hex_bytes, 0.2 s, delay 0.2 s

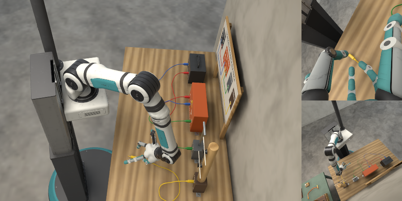R 26 1500 832, -52 72 46, 61 69 -39, 40, tips 0 -28 146, 112 -36 130, 16 23 146, -17 22 146, -113 -37 129. Base. Camera 1600, 4 79 61, 100 -5 0

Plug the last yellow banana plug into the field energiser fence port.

80983C87083F6A56E5BF1800800800800800800800800800800800800800800800800800800
